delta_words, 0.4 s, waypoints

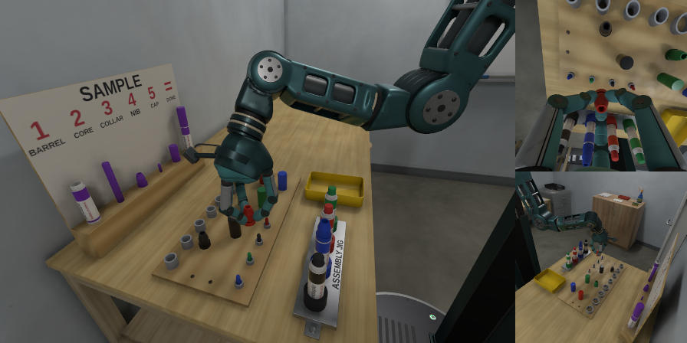R -37 298 362, -1 100 0, 64 0 77, 15, tips 0 -15 151, 14 8 152, -14 8 152. Base. Camera 406, -3 50 87, 100 6 0

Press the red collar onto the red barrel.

R right 106 up 35 away 3 tipaway 0 close 1t500524485i470482476m530483476 B500500500
